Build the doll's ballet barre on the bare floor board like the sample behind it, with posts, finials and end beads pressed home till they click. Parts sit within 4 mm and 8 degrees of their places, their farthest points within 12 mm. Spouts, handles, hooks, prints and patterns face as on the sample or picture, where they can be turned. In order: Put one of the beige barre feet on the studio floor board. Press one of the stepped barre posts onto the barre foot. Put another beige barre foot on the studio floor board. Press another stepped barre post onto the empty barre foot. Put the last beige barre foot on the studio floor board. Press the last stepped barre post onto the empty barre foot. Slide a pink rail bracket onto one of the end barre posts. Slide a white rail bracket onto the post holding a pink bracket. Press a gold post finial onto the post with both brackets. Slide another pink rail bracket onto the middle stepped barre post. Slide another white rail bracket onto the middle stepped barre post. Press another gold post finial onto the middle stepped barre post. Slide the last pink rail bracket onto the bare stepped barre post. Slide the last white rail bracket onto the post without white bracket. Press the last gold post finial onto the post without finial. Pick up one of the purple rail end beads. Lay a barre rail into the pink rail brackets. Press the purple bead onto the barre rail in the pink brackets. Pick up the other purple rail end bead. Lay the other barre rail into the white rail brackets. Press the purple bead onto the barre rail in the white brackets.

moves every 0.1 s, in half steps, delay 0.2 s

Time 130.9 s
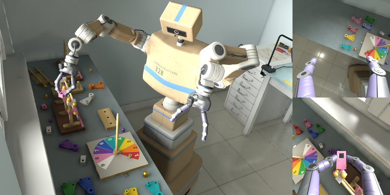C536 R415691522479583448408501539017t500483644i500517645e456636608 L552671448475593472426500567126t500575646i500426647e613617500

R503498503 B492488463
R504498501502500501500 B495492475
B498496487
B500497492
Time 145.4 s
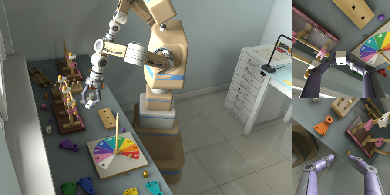C536 R443716668463593500415466540035t500473646i500525646e481627715 L444712535478595476589509455017t500517644i500484645e502632525

L452444582511528509500t500472485i500543472e483478537
L450444580508528509500
L451446579508528509500
L455450571508524509500
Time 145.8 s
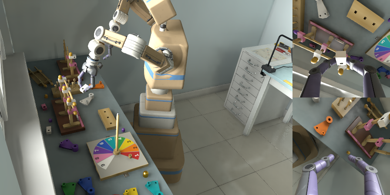C536 R443716668463593500415466540035t500473646i500525646e482627715 L435702551471595488579516441017t500517644i500484645e500628531

L466460555506518508500
L478472536505512507500
L492486519502506504500
L499494507
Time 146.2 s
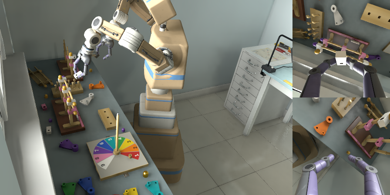C536 R443716668463593500415466540035t500473646i500525646e482627715 L424692567464593499565524428017t500517644i500484645e496624539

hold
hold
hold
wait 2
L503498500
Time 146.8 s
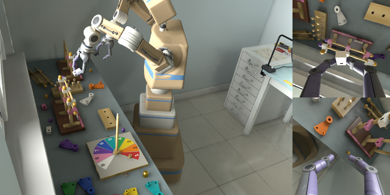C536 R443716668463593500415466540035t500473646i500525646e482627715 L423691568463593500564525427017t500517644i500484645e495624539

hold
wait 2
B501498496
Li500543471 B504493485
B509485469
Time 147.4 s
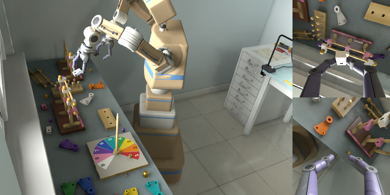C536 R443716668463593500415466540035t500473646i500525646e482627715 L423691568463593500564525427017t500517644i500484645e496624539

B513477454
B516472442
B517468435
B518466431
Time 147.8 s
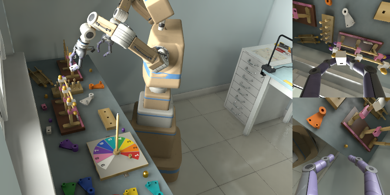C536 R442716683463593504418466547035t500473646i500525646e484627727 L414691585463593503557526422017t500517644i500484645e483624551

B519465429
L504496501 B518467433
B515471442
B513477453
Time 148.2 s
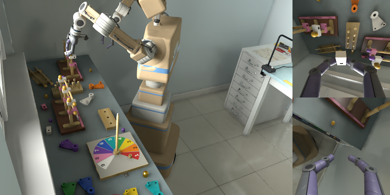C536 R445716718465593511430466562035t500473646i500525646e495627752 L398691628464593510541525412017t500517644i500484645e459624580

B509484468
B505491483
hold
hold
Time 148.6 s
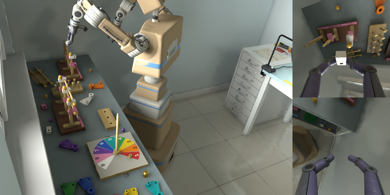C536 R452716743466593516439466572035t500473646i500525646e506627769 L392691660466593515528525407017t500517644i500484645e445624603

hold
hold
hold
hold
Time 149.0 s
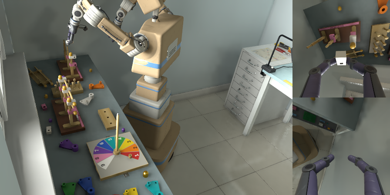C536 R452716744467593516440466572035t500473646i500525646e507627769 L392691661466593516527526407017t500517644i500484645e445624605

hold
L500500513495498503500
L496504527489494507500
L490510544481490510500i500544470
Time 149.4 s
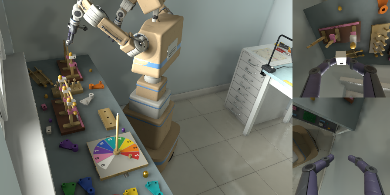C536 R452716744467593516440466572035t500473646i500525646e507627769 L392691661466593516527525407017t500517644i500484645e445624605

L485514553476486514500
L483516559475486515500
L485518560473486517500
L485524557475486515500
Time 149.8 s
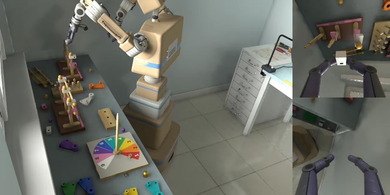C536 R452716744467593516440466572035t500473646i500525646e507627769 L389693669460591501532516407017t500517644i500484645e444623622

L487528551477488515500
L494530536486492511500
L499526517492496506500
L500516503
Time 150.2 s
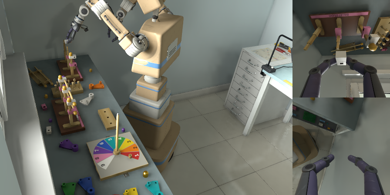C536 R452716744467593516440466572035t500473646i500525646e507627769 L385699681451585480540502409017t500517644i500484645e448631650

hold
hold
hold
hold
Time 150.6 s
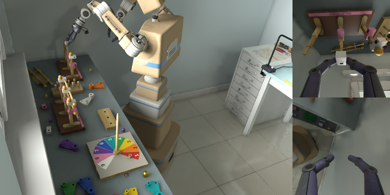C536 R452716744467593516440466572035t500473646i500525646e507627769 L384703683449583476542500409017t500517644i500484645e449635656

hold
L504498495
hold
L503496497
hold
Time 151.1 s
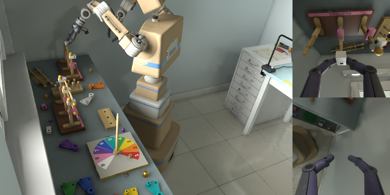C536 R452716744467593516440466572035t500473646i500525646e507627769 L384703683449583477542500409017t500517644i500484645e449635656

hold
L503504497502502501500
L503510497
L503508497502502501500
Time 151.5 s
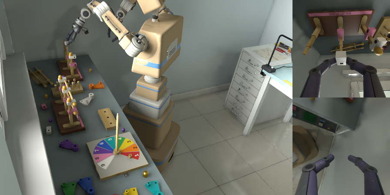C536 R452716744467593516440466572035t500473646i500525646e507627769 L384703683449583477542500409017t500517644i500484645e449635655

L504504498
L504500498502500501500
hold
hold
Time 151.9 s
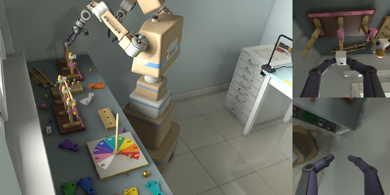C536 R452716744467593516440466572035t500473646i500525646e507627769 L384705683448583478541502409017t500517644i500484645e448635653

L504504498
L506512499
L506520499502500501500
L504522498
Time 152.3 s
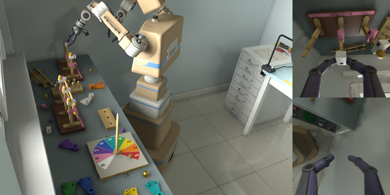C536 R452716744467593516440466572035t500473646i500525646e507627769 L385707683448583478541502409017t500517644i500484645e447636653

L504526498
L503526500
L503522500
L504516498
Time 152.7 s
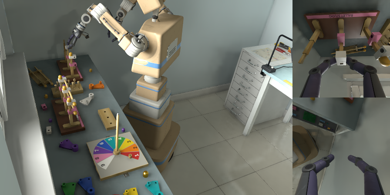C536 R452716744467593516440466572035t500473646i500525646e507627769 L384712683447582479541503409017t500517644i500484645e445638653

L504506498
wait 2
Lt500485494i500525488
L504498498t500499500i500501500
Lt500502500i500498500
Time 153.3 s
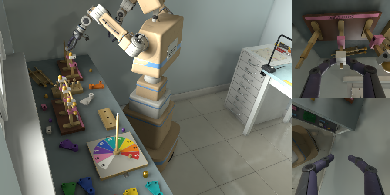C536 R452716744467593516440466572035t500473646i500525646e507627769 L385714683447582479541503409018t500518645i500483645e445639653

L503496497t500504500i500496500
L498484496t500506500i500494500e508494506
L495470493t500508501i500493501
L491458482t500504501
L487454466500502497500t500501501i500500501
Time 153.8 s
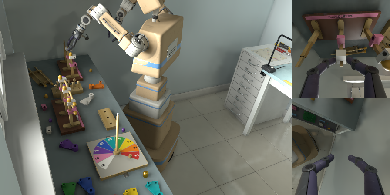C536 R452716744467593516440466572035t500473646i500525646e507627769 L384712682448582479541502409028t500523645i500478646e445638653

L482464436501506493500t500495499i500508498
L478474410501508493500t500500501i500501500
L476484393502510491500t500500501
L477494389500510490500t500501501
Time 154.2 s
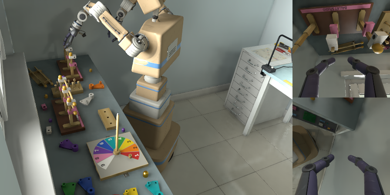C536 R452716744467593516440466572035t500473646i500525646e507627769 L380705673449584481538502408029t500524645i500479646e445633645

L480506391500510490500e486494406
L481516394500512490500e486508406
L481526397500512490500e483528406
L480538398500512490500e481544412
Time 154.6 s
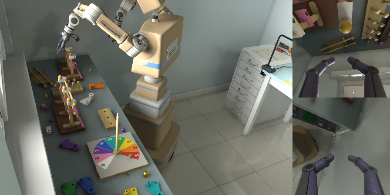C536 R452716744467593516440466572035t500473646i500525646e507627769 L375705650454588485531500405032t500525646i500476647e440629623

L482546405502510491500e485550421
L482554408502510491500e488556426
L484558415502512491500e489562437
L486564416501512493500e491564444
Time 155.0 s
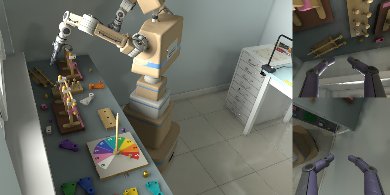C536 R452716744467593516440466572035t500473646i500525646e507627769 L370716626461592491521499402032t500525646i500476647e437640598

L486568419501512493500e494564454
L486570419501510493500e495568462
L489574424501510493500
L491572436502510494500
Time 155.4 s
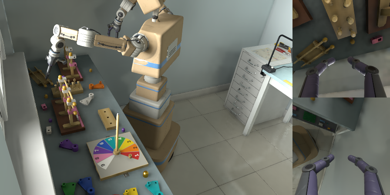C536 R452716744467593516440466572035t500473646i500525646e507627770 L366730611465594495513499401032t500525646i500476647e436649589

L496556461e496540492
L502540478500502500500e497536495
L503520493500502500500e496522502
L504504498e497504503
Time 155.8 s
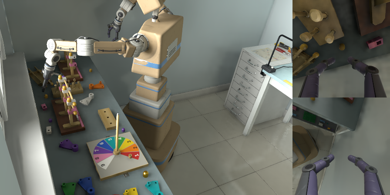C536 R452716744467593516440466572035t500473646i500525646e507627770 L364744599469595498508500400032t500525646i500476647e435660584

hold
hold
hold
hold
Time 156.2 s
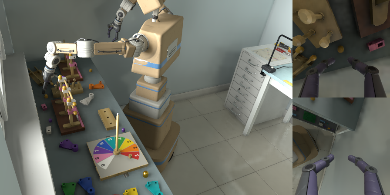C536 R452716744467593516440466572035t500473646i500525646e507627770 L364746598469595498507500400032t500525646i500476647e436663583

hold
L503494503
L503494505
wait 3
L504512501
L506528499
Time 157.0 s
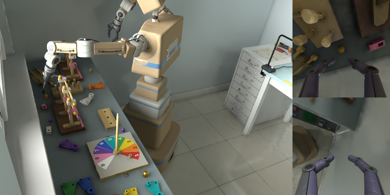C536 R452716744467593516440466572035t500473646i500525646e507627770 L364746599469595498507500400032t500525646i500476647e435662583

L507536498
L507536501
L507528501
L507516501
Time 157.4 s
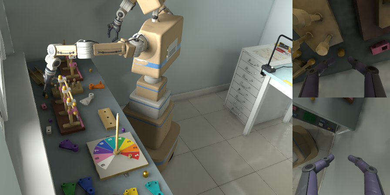C536 R452716744467593516440466572035t500473646i500525646e507627770 L365753598469595498507500400032t500525646i500476647e435666583

L504506501
hold
hold
Lt500494500i500505500
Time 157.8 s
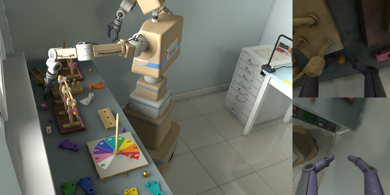C536 R452716744467593516440466572035t500473646i500525646e507627770 L365756598469595498507500400032t500525646i500476647e435668583

hold
Lt500494500i500505500
Lt500496500i500505500
Lt500496499i500505499
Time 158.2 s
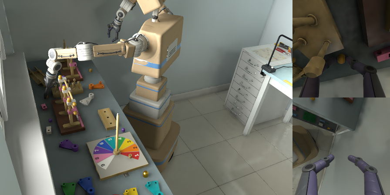C536 R452716744467593516440466572035t500473646i500525646e507627770 L365756599469595498507500400023t500520646i500480647e435668583

Lt500489496i500514495
Lt500486494i500519492
Lt500488495i500516493
Lt500490496i500516494
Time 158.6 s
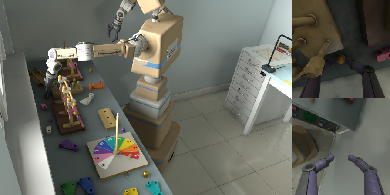C536 R452716744467593516440466572035t500473646i500525646e507627770 L365756599469595498507500400016t500516646i500483646e435668583

Li500515495
hold
hold
L504494501t500491497i500514495
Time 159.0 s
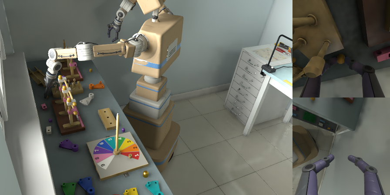C536 R452716744467593516440466572035t500473646i500525646e507627770 L365756599469595498507500400015t500515645i500483646e435668583

L504484501t500492497i500513495
L503470500i500512495
L503456500t500493498i500511496
L504450501
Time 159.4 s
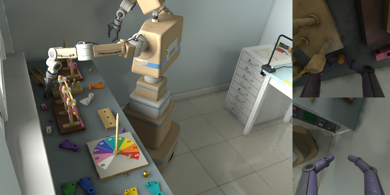C536 R452716744467593516440466572035t500473646i500525646e507627770 L365754598469595498507500400016t500515646i500483646e435666583

L503442503
L502434501t500493497i500510496
L502426501t500494498i500509497
L505422504t500495498i500508497
